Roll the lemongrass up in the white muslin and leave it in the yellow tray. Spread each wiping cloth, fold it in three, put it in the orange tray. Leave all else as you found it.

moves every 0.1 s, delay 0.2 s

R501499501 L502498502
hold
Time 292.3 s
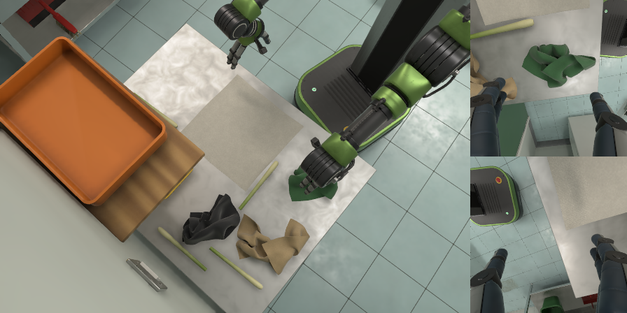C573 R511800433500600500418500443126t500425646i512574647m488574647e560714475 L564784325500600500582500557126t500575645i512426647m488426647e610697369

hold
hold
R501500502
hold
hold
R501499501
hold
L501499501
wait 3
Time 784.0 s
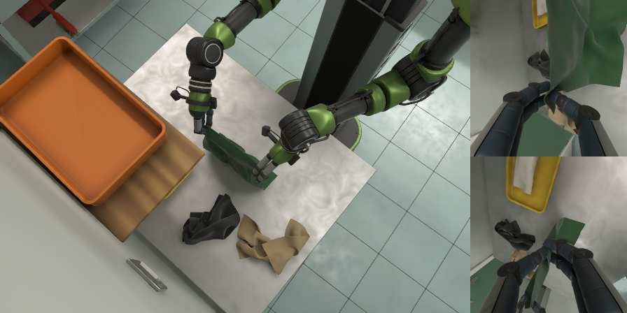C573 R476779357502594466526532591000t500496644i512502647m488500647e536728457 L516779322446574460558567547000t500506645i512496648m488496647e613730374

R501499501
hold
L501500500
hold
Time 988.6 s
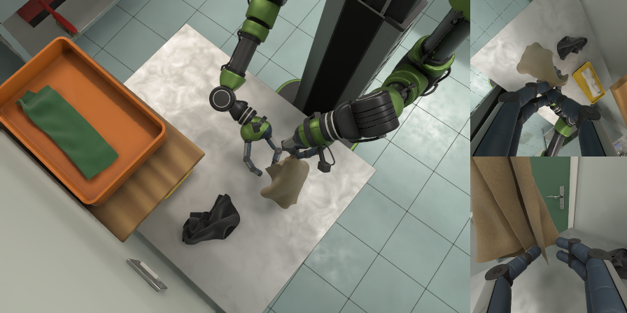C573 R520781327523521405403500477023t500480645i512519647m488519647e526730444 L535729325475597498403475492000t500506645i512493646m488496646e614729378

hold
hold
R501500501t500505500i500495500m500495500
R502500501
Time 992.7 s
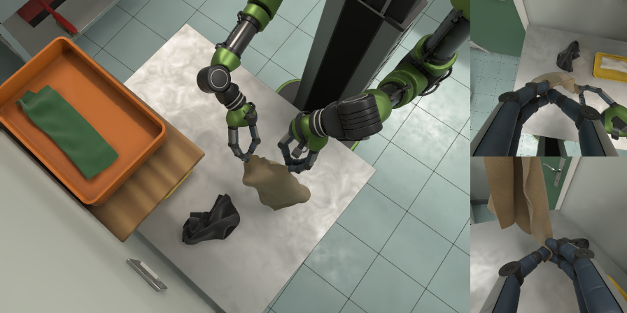C573 R505778337509551414410466471000t500495645i512503647m488503647e530729452 L533737319476590463422505563000t500506645i512493647m488496646e616729378

R489495507506500511500 L498508498488515494500
R489495507506500510500 L498508499488516494500
R489494507506500510500 L498509498489515494500
R489494507506500510500 L498509499489515493500
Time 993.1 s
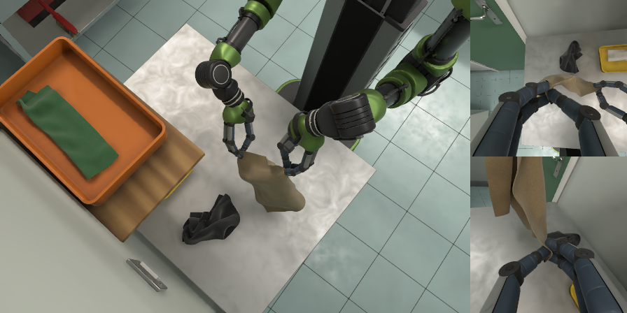C573 R501776339502557418415457468000t500495645i512503647m488503647e531729452 L532740318474585455436520574000t500506645i512493647m488496646e617729378

R489493506506500510500 L497509498489515493500
R490493506506500511500 L497509499489515493500
R490493506506500511500 L497510499489515493500
R490493506506500511500 L497510499489516493500
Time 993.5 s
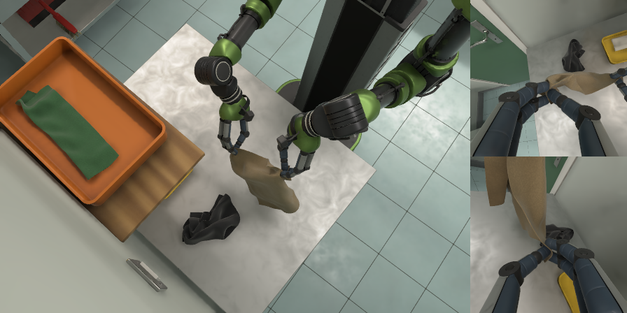C573 R497775341495563423421450465000t500495645i512503647m488503647e531729452 L530744317472581448452535581000t500506645i512493647m488496646e617729378

R490493507506500510500 L497510498490516492500
R490493506506500510500 L497510498491515492500
R491493506506500510500 L496509499491515492500
R491493505506500510500 L496510499491515492500
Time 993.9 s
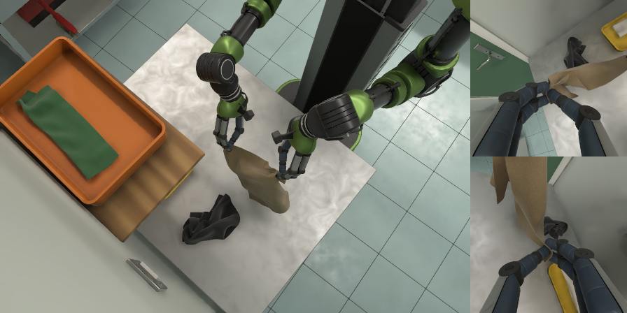C573 R493772344487568427428443460000t500496645i512503647m488503647e530729452 L529747316469577444472549583000t500506645i512493647m488496646e617729378

R491493506506500510500 L496510499491516492500
R491492506506499511500 L496510499491516492500
R491492505505499511500 L496510499491516492500
R492492505505500511500 L496510499491515492500
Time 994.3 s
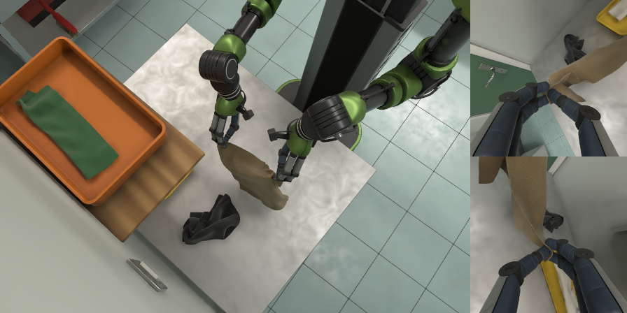C573 R489770346479571432435438456000t500496645i512503647m488503647e530729452 L527751315466574442492559580000t500506645i512493647m488496646e616729377

R492492504506500510500 L496511500492515492500
R492492505506500510500 L496511500492516492500
R492492505506500510500 L495511499492516491500
R492492505506500511500 L495511499493516491500
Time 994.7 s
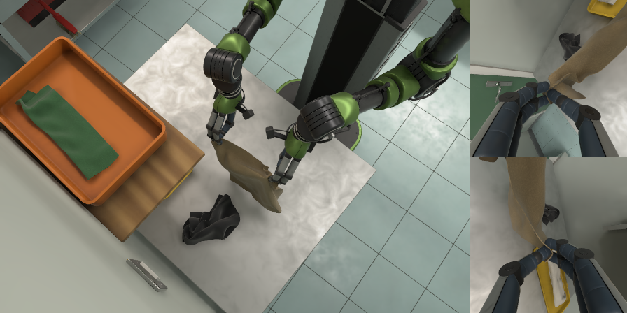C573 R486768347470572437443434451000t500496645i512503647m488503647e529729451 L525755315462571441512567573000t500506645i512493647m488496646e616729376

R492492504506500511500 L494511500493516492500
R493492504506500510500 L494511500493517492500
R493492504506500510500 L494511500493517492500
R493492504505500510500 L495511500494516492500
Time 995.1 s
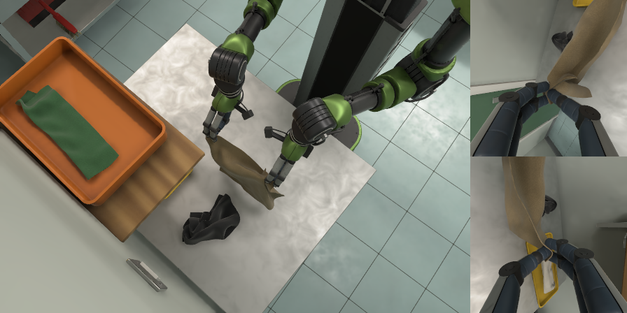C573 R483765349462572442452431446000t500496645i512503647m488503647e528730450 L523759314457570443533571562000t500506645i512493647m488496646e615729375

R495493503504500509500 L496509500495513493500
R497495502503500506500 L497506501497510495500
R499497501502500504500 L498503501
hold
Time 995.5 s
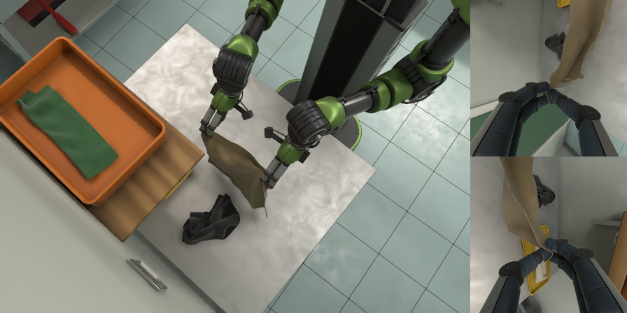C573 R481763350454571446459430442000t500496645i512503647m488503647e528730449 L521762314454570446549571551000t500506645i512493647m488496646e613730374

R500499501 L500500501500501499500
hold
hold
hold
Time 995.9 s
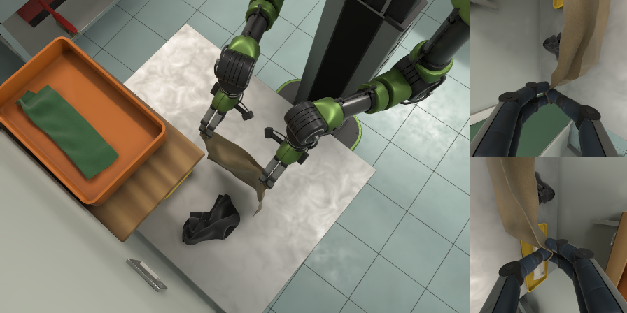C573 R480763350453571447460429441000t500496645i512503647m488503647e527730448 L521763314453571447551570550000t500506645i512493647m488496646e613730374

hold
hold
L502499500
hold
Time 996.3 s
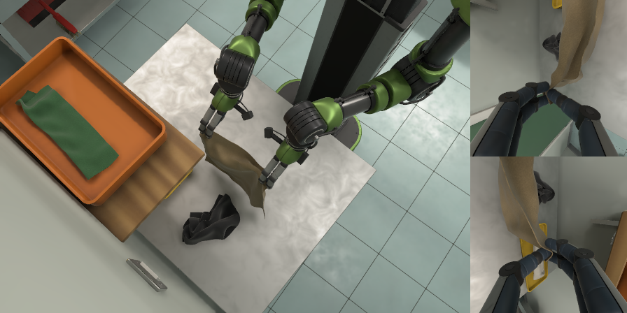C573 R480763350453571447460429441000t500496645i512503647m488503647e527730448 L521763314454571447551570550000t500506645i512493647m488496646e613730374

hold
hold
hold
hold
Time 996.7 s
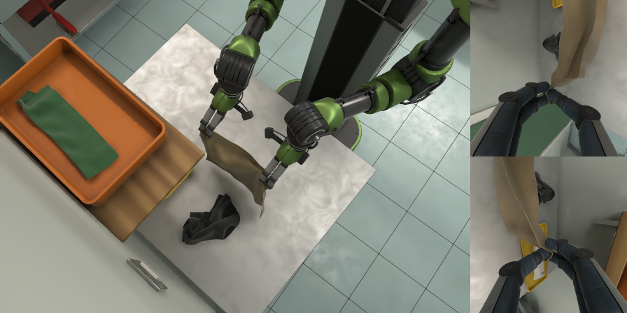C573 R480763350453571447460429441000t500496645i512503647m488503647e527730448 L521763314454571447551570550000t500506645i512493647m488496646e613730374

hold
hold
hold
hold
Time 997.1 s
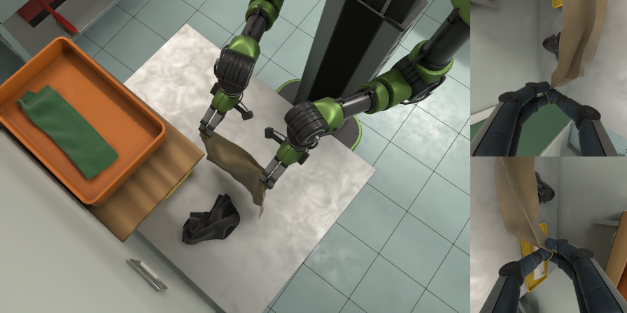C573 R480763350453571447460429441000t500496645i512503647m488503647e527730448 L521763314454571447551570550000t500506645i512493647m488496646e613730374

hold
hold
hold
hold
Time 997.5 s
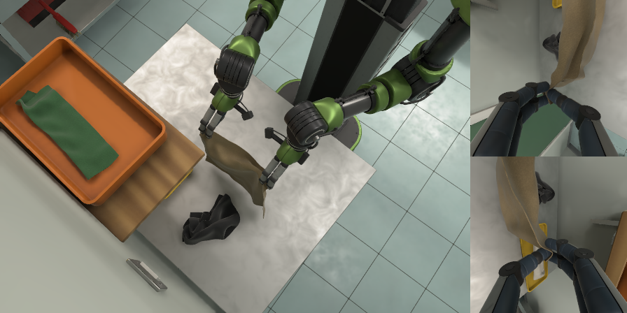C573 R480763350453571447460429441000t500496645i512503647m488503647e527730448 L521763314454571447551570550000t500506645i512493647m488496646e613730374

hold
hold
hold
hold
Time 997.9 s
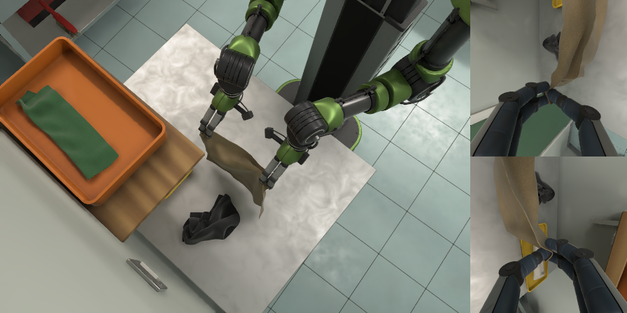C573 R480763350453571447460429441000t500496645i512503647m488503647e527730448 L521763314454571447551570550000t500506645i512493647m488496646e613730374

hold
hold
hold
hold
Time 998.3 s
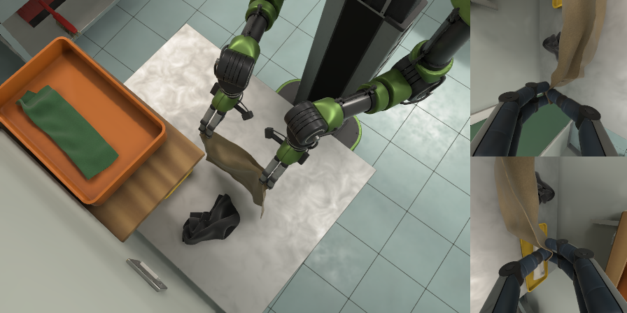C573 R480763350453571447460429441000t500496645i512503647m488503647e527730448 L521763314454571447551570550000t500506645i512493647m488496646e613730374

R501500501 L500500501
R500502502500500499500 L501503501
R500506503 L502506501
R501510504500501499500 L504510502501499500500
R502514505500501499500 L506513502
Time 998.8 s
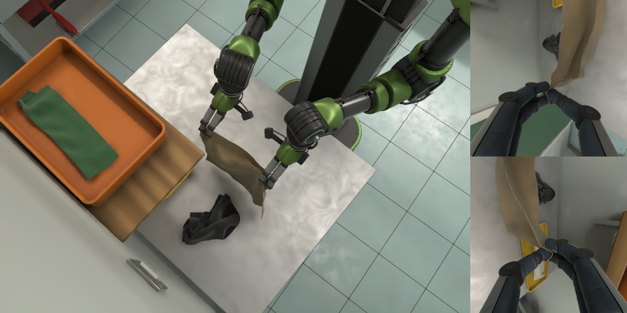C573 R480764350454571447459430441000t500496645i512503647m488503647e528730449 L521764314454571447551570550000t500506645i512493647m488496646e613730374

R503516506500502498500 L507516504502499500500
R504517508 L507517506
R508520511500501498500 L509520510
R512524515 L512524514501500499500
